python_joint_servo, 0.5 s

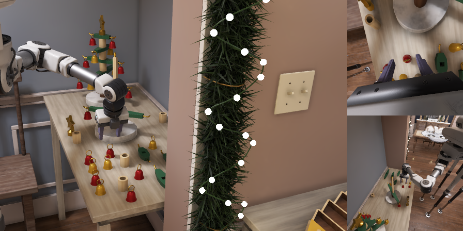R joints -43 85 104 126 113 101 -150, 629 -53 92, 15 34 -93, 92 -40 0, 56. Torso joints 678. Base. Camera -274 -1118 800, 70 59 -41, 66 -75 4
arm.servo_j([-0.759, 1.483, 1.815, 2.199, 1.979, 1.758, -2.621])
arm.gripper.move(0.056)
torso.move(0.678)
base.move(0.000, 0.000, 0.000)

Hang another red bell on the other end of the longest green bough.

arm.servo_j([-0.745, 1.457, 1.831, 2.183, 1.994, 1.759, -2.653])
torso.move(0.680)
